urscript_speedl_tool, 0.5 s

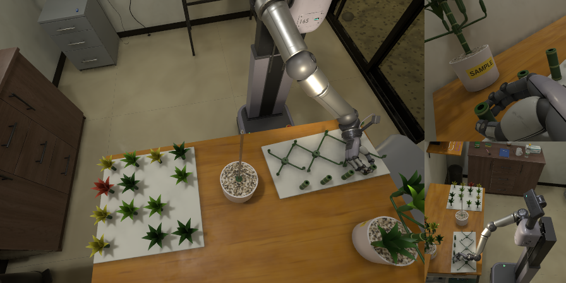R 492 750 270, 63 31 -71, -75 0 -67, 14, tips 13 24 104, 20 51 105, 5 51 105, -9 34 55. Base. Camera 807, -8 88 47, 100 9 0

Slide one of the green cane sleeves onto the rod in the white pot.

speedl(in_tool([0.052, 0.000, -0.015, 0.00, 0.00, 0.00]), a=5)
rq_move(255)
set_thumb([0.002, 0.005, -0.002])
set_index([-0.002, -0.003, 0.000])
set_middle([0.000, -0.003, -0.001])
set_ring([0.000, 0.000, -0.007])
set_base([0.000, 0.000, 0.000])
